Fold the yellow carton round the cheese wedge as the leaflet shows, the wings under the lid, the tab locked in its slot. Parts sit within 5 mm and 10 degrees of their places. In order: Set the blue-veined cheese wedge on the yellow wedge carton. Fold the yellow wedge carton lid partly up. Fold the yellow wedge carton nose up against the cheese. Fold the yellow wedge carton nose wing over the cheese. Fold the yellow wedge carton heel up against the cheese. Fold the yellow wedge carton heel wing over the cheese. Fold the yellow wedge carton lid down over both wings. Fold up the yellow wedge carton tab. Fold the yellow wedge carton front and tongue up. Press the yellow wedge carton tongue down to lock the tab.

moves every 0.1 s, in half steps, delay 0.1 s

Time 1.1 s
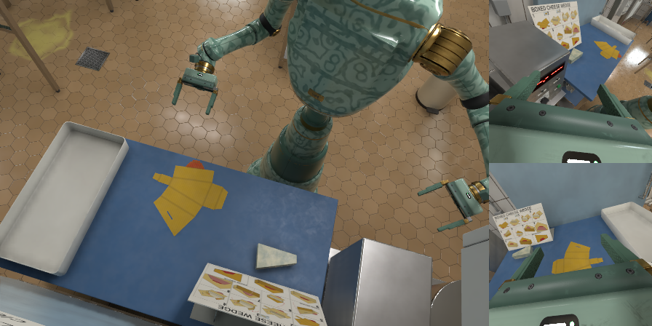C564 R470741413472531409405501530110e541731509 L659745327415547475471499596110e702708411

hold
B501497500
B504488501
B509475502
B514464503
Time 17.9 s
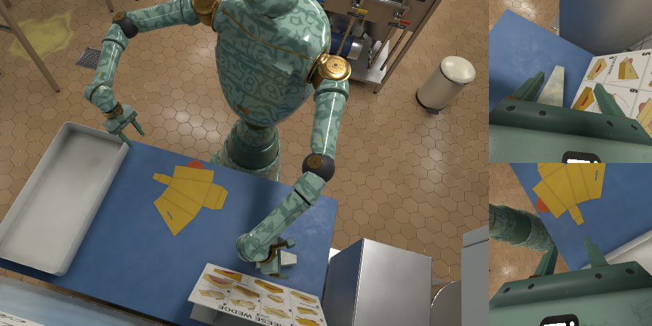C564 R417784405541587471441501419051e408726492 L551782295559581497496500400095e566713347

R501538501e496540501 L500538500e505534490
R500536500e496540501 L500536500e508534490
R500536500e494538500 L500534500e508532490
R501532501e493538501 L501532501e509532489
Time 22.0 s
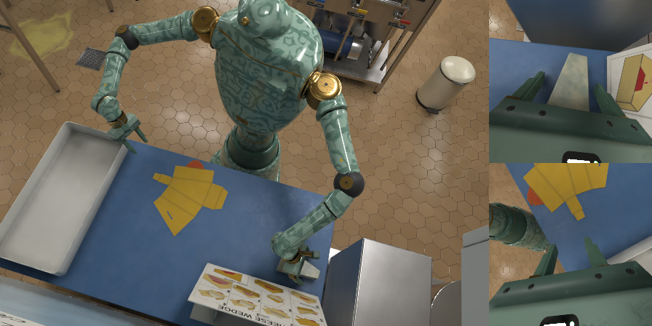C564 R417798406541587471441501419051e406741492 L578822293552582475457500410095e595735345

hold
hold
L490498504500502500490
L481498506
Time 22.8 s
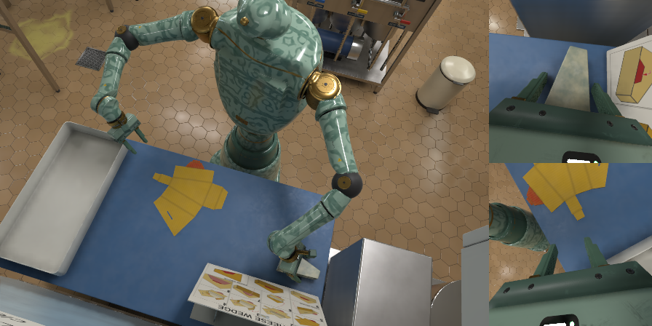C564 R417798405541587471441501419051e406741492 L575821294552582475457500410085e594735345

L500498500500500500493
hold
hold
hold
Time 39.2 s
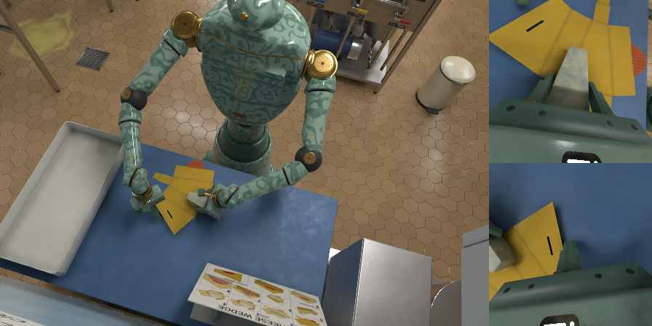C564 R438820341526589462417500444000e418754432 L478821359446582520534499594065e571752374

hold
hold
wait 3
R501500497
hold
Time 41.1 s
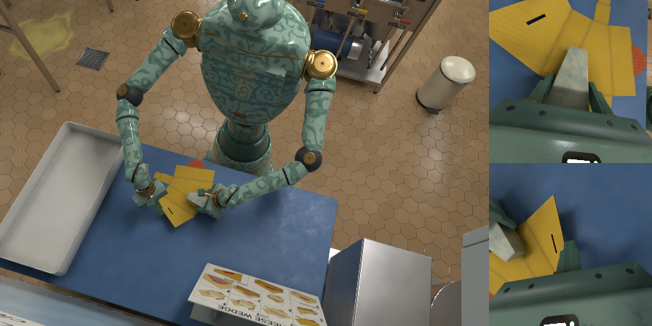C564 R441814344528589464423499436000e414752434 L478821359446582520535499594065e571752374

R534480539502464499500
R538488548502462499500
R542498551504460498500
R535500546502462499500
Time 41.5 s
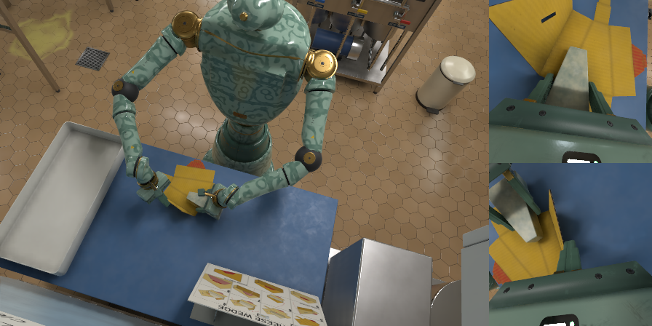C564 R447809352536589472440499420000e410749437 L478821359446582520534499594065e571752374

R523502529502470499500
R505500511502482499500
R474490492502486499500
R450482493499484498540
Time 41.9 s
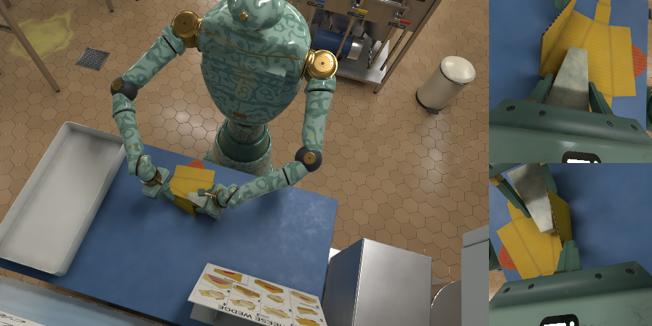C564 R450810357540589480456500410000e409749437 L478821359446582520534499594065e571752374

R445490528496486491540
R454506572493492481540
R467522595492496477518
R475532598492498477500
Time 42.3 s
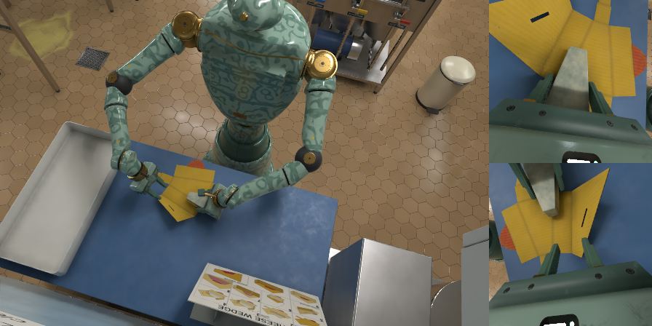C564 R440809365549585480463500407052e404748444 L478821359446582520534499594065e571752374

R490548591492498477500
R499560578492496477500
R503554549495498485500
R501536517
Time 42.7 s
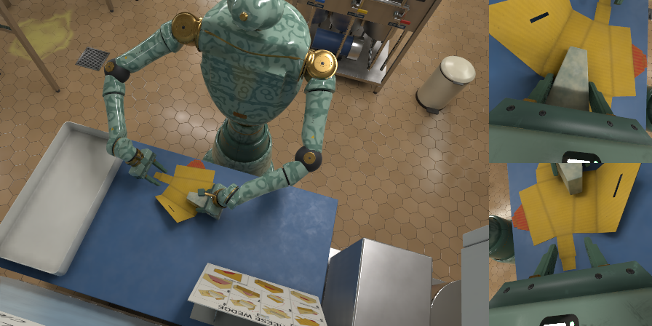C564 R438819383562575477465499406051e398754463 L478821359446582520534499594065e571752374

R501520502
hold
hold
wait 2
R503504505 L499504498
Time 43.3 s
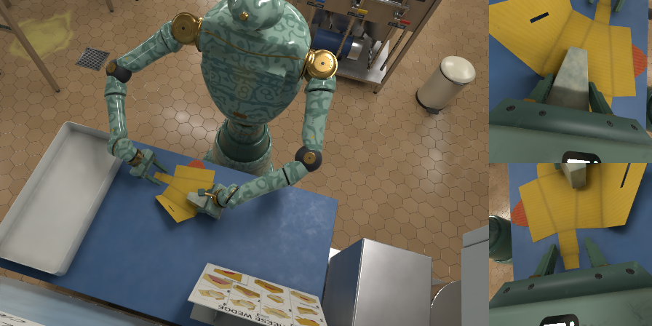C564 R438822384563574477465500406051e398756464 L478821359446582520534499594065e571752374

R503502507501502502481
R504502509
L500502500
R503500501
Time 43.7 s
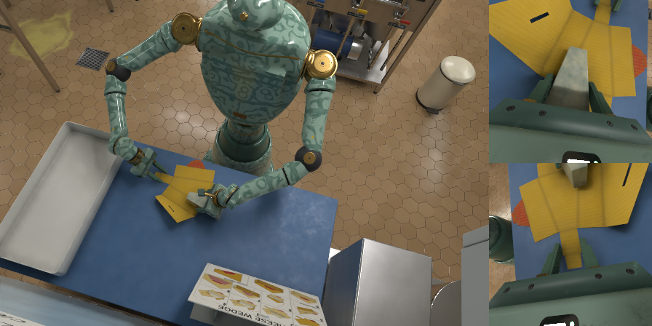C564 R438822385562574476464500407035e398756465 L478821359446582520534499594065e571752374

hold
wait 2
R503492501
R504482500
R505474497
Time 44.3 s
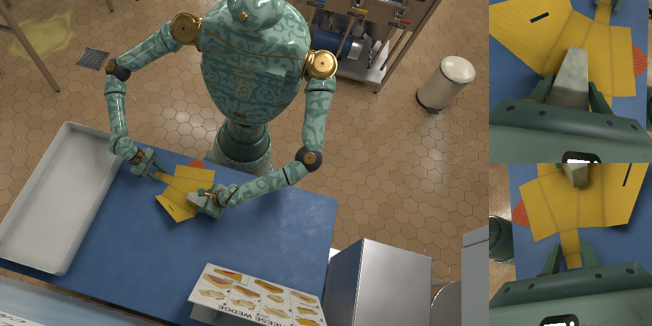C564 R438822385562575476464500407035e398756466 L478821359446582520534499594065e571752374

R511470495
R517470494
R523470492
R530476488
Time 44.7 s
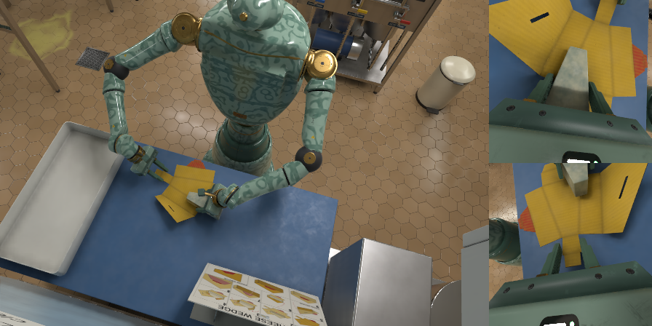C564 R440816384562575476464500407035e397753466 L478821359446582520534499594065e571752374

R540480486
R545488483
R547500482
R545512483
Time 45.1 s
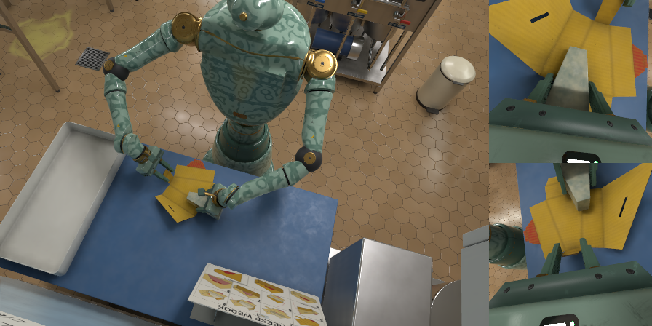C564 R447812381562575476464500407035e397753463 L478821359446582520534500594065e571752374

R543520484
R536528487
R528534489
R521536492
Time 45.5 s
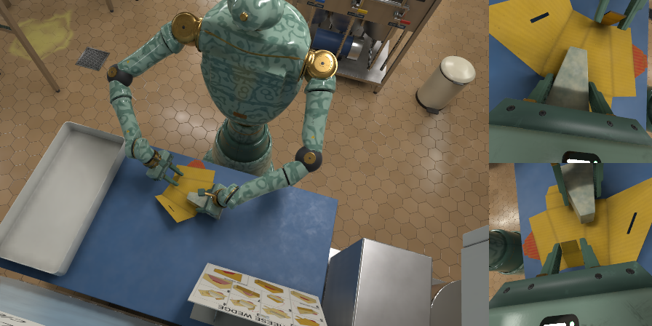C564 R457814378562574476464500407035e401756458 L478821359446582520534499594065e571752374

R514534496
R505522497
R498508501500500500516
R489486505
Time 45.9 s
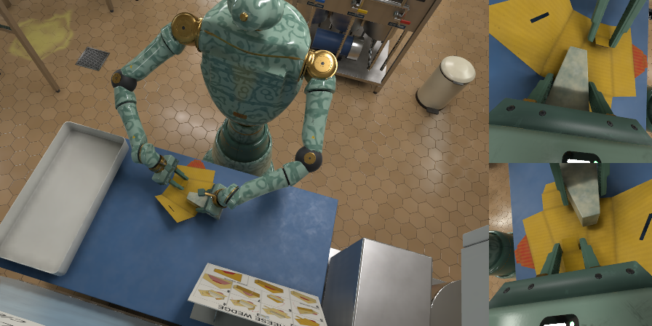C564 R460820376563574476464500407035e404760456 L478821359446582520534499594065e571752374

R482468509
R474458510497500493500
R470458512493500486500
R468456513493500481500
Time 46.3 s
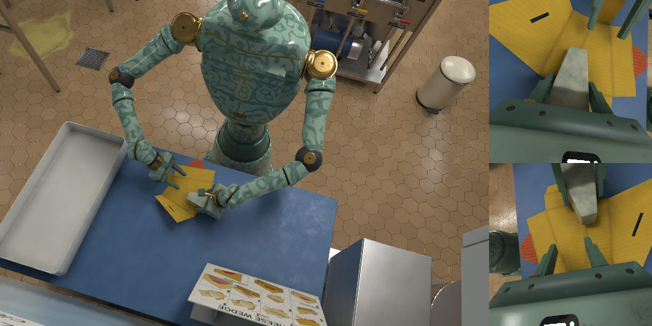C564 R457815378564573475464500407051e401757458 L478821359446582520534499594065e571752374

R470460512494500483500
R479474508495500489500
hold
hold
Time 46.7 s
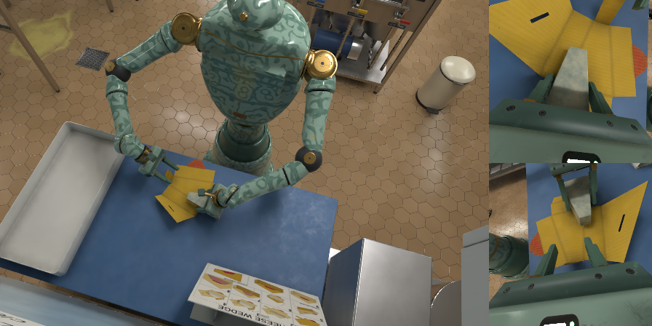C564 R451808380571565472464499407051e398755464 L478821359446582520534499594065e571752374

hold
hold
R480496509502500499488
R463492515
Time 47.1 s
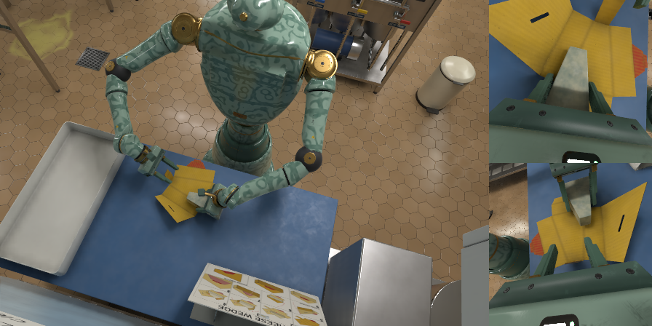C564 R451807380572564472464500407051e398756465 L478821359446582520534499594065e571752374

R468494513
hold
hold
hold
R501498502500498500484
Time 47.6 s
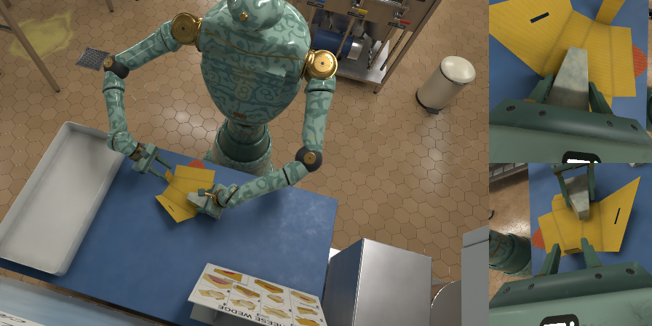C564 R445807382572564473464500407039e397754467 L478821359446582520534499594065e571752374

hold
R500500500
hold
hold
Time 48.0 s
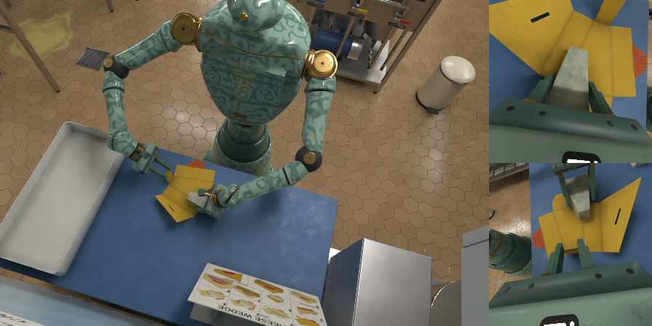C564 R445806382572564473465500406026e397754467 L478821359446582520534499594065e571752374

hold
R504500498502500510500
R510502498508500523500
R514502496513500532500
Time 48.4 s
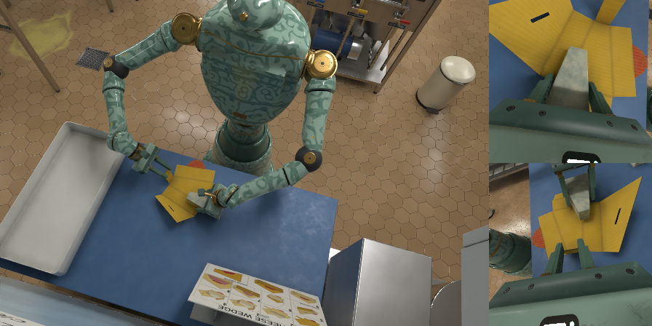C564 R446806382570566474465500406026e396753466 L478821359446582520534500594065e571752374

R515504495514500535500
R519508493514500535500
R521512492514500533500
R521518492511500528500
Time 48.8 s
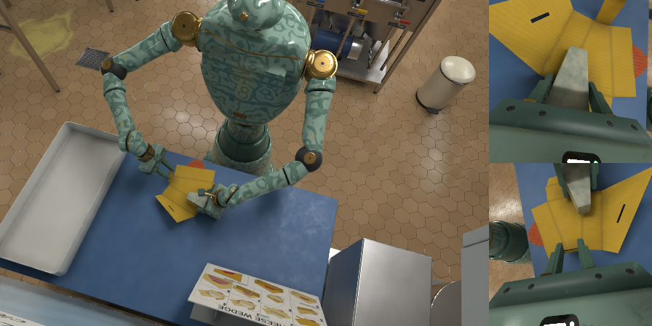C564 R449807381553583480464500407026e397749459 L478821359446582520534500594065e571752374

R515524495508498521500
R508524498504500514500
R502522499503500505500
R498518501
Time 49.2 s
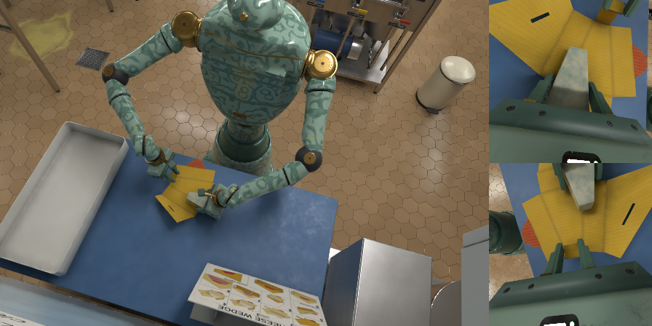C564 R452811380538591485464500407027e399748452 L478821359446582520534499594065e571752374

hold
R500504500500500500525
hold
hold
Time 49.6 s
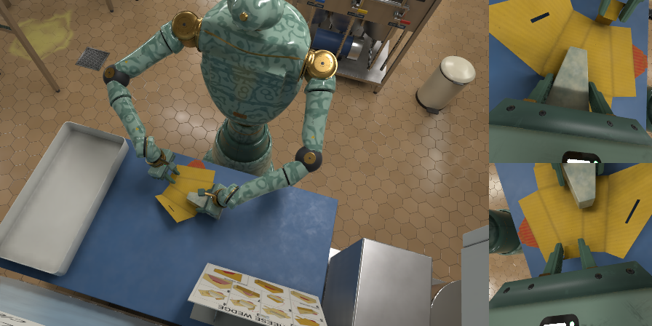C564 R452813380538591486464500407044e400749452 L478821359446582520534499594065e571752374

hold
R498484501497500493500
R496460502491500482500
R495442503489500472500
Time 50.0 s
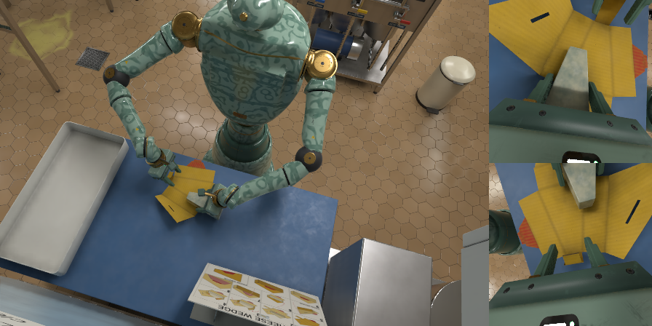C564 R452813380539591485464500407052e400749452 L478821359446582520534499594065e571752374

R495436504487500468500
R496448502490500474500
R498472501
hold
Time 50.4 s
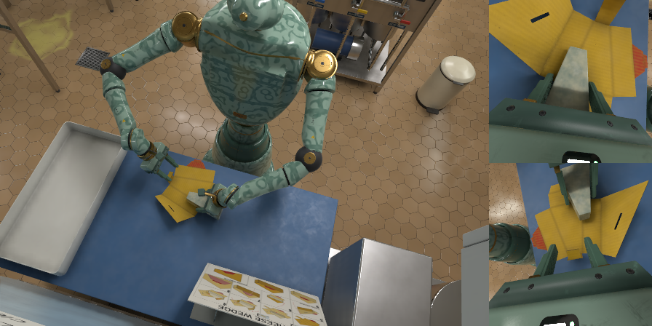C564 R451801380556580478464500407052e396748460 L478821359446582520534499594065e571752374

R500500500499500498500
hold
hold
hold
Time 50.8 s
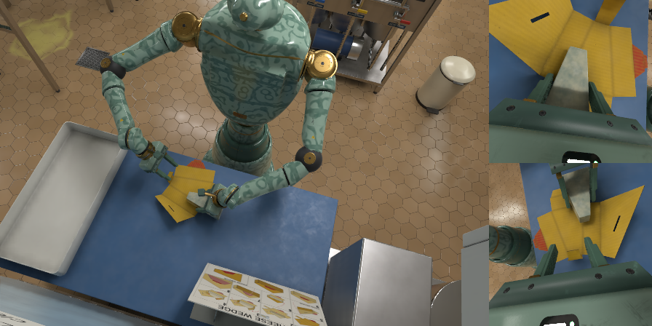C564 R451800380558579478464500407052e396748460 L478821359446582520534499594065e571752374

R500500500500500500460 L500496500
R500500500500500500460 L498488505
R501498502500500500460 L481488525
R501498502500500500478 L460490547500502500500
R501498502 L447494560
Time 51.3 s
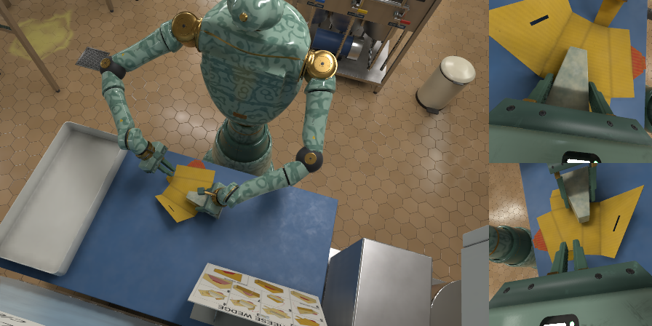C564 R451800380558579478464500407012e396748460 L476820361446582519534500594065e571752374

L446496559500502500500
L448496560
L453498555500502500500
L469500537
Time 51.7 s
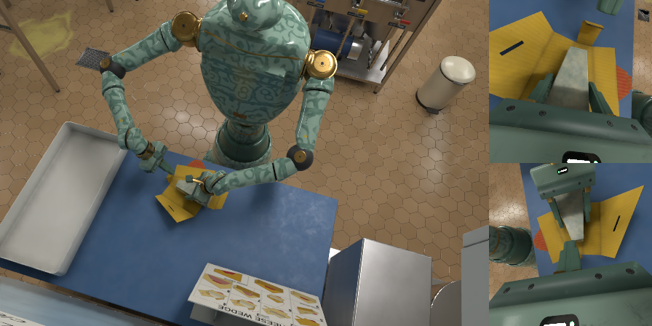C564 R450800380558579478464500407000e396748460 L465820373446582520535500594065e563752376

L489506514
hold
L502502499500500500540
L502500499500500500540
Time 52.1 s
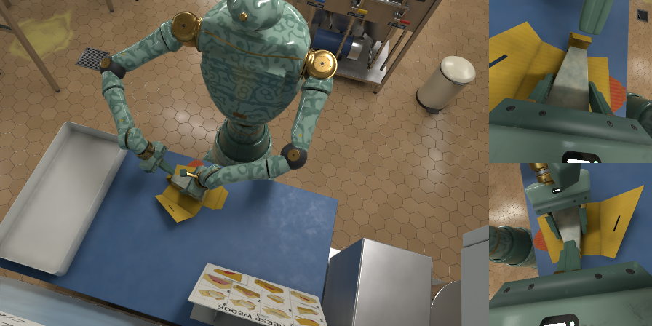C564 R451800380558579478464500407000e396748460 L461821378446582521536500593065e559753377

L503500501500500500537
hold
hold
hold
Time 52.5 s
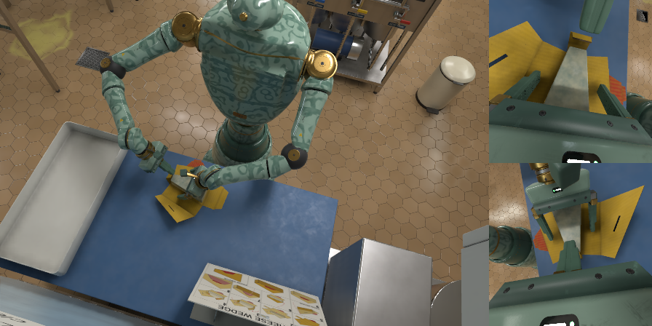C564 R451800380558579478464500407000e396748460 L461821378446582521536500593110e559753377

L504500500499500498500
L523496492494500487500
L545492483489500476500
L558488477487502468500
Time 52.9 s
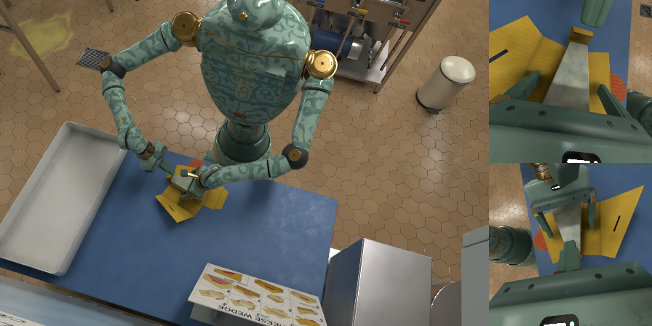C564 R451800380558579478464500407000e396748460 L464820376451585519536500593110e559752377

L561492476487500468500
L561494476487500468500
L564498476486500467500
L564502476488500466500
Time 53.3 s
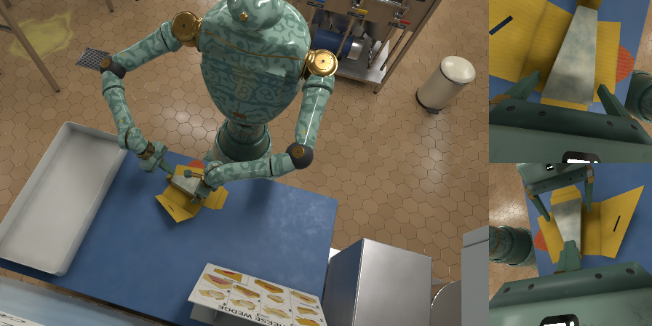C564 R451800380558579478464500407000e396748460 L477819371471595511536501593110e561742372

L564506476489500468500
L562510477488500466500
L558510477487500468500
L537508485491500480500
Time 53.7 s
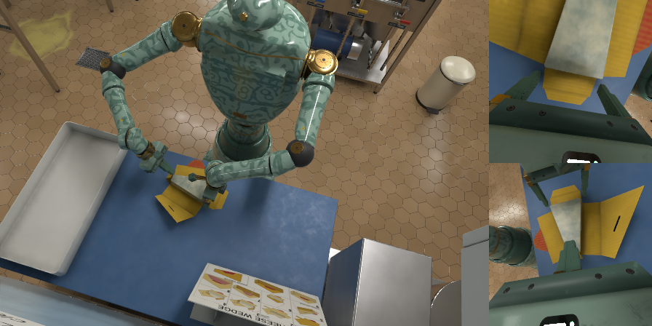C564 R451800380558579478464500407000e396748460 L490821367494600502536500593110e559736371

L515502495
hold
hold
hold
L506510499
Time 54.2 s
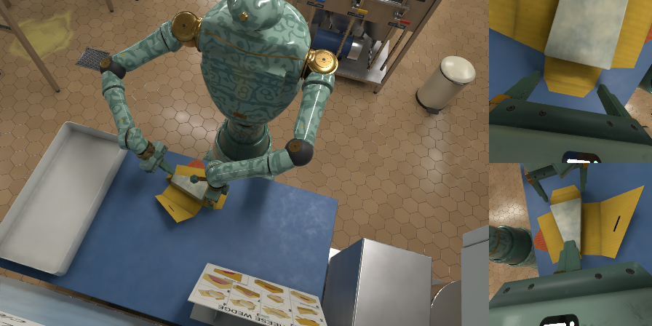C564 R451800380558579478464500407000e396748460 L493821365500600500536501593110e558734371

L510518498502500499500
L507520497
L502514499
L501508502
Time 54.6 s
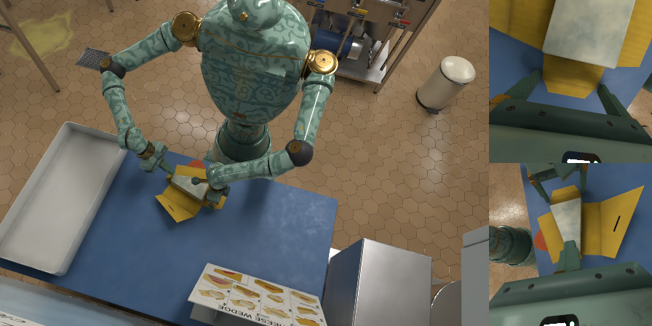C564 R451800380558579478464500407000e396748460 L494824365500600500536500593110e558736371

hold
hold
R531512505498500496500 L499504503498500501490
R561526507497500495500 L496500502
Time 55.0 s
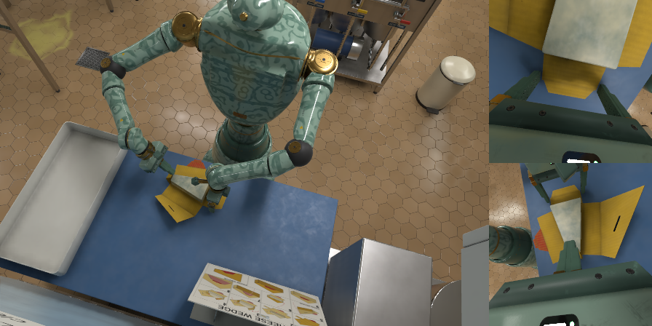C564 R451800380558579478464500407000e396748460 L494824365500600500536499593110e558736371

R569544505497500493500 L496500502
R555552499496500491500 L497500504
R530538499 L499500512
L503500521
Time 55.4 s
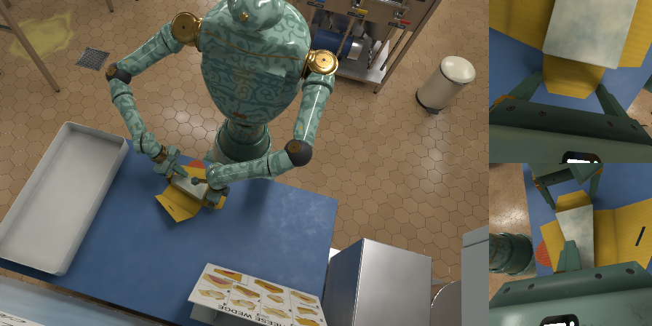C564 R463810381562575477464500407000e399755459 L494824365501600500536500593103e558736371

L505500529
R501500502 L506500528
R501512502 L505500520
R501524502 L502498508
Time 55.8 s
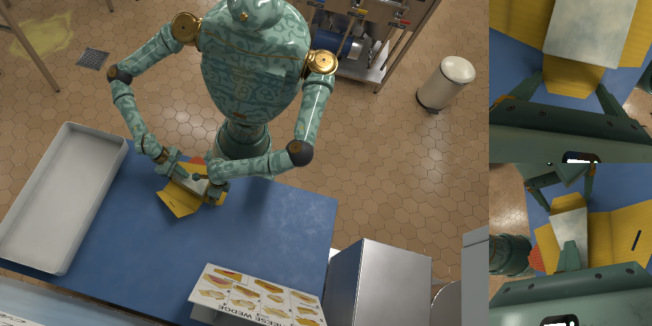C564 R464810380562574476464500407000e400756459 L495824369500600500536500593103e559735371

R501520502 L501492502
L499484503500502500500
L495476503
L491472504502502504500
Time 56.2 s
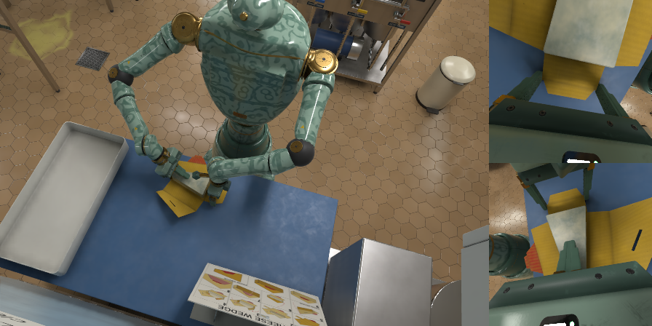C564 R464812381563574476464500407000e401757459 L495823370501600500536500593103e559734371

L482466509508502516500
L475466512512500530500
L465470514514500535500
L459476517515500537500
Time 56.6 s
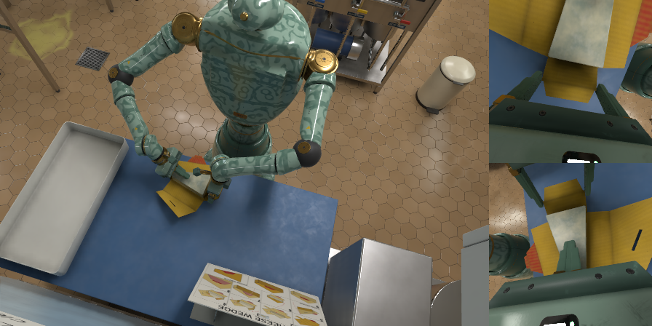C564 R464812381563574476464500407000e401757459 L492816371487599505536500593104e564733369

L456486519516500539500
L461496516515500537500
L476504509510500522500
L491506504504500509510
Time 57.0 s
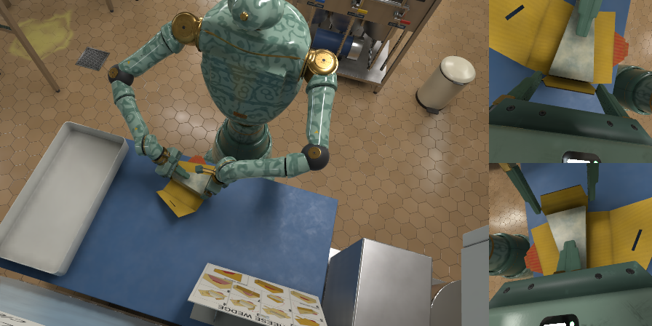C564 R464812381563574476464499407000e401757459 L484813374464592514537500593104e572738369

hold
L498504501
hold
L505498497
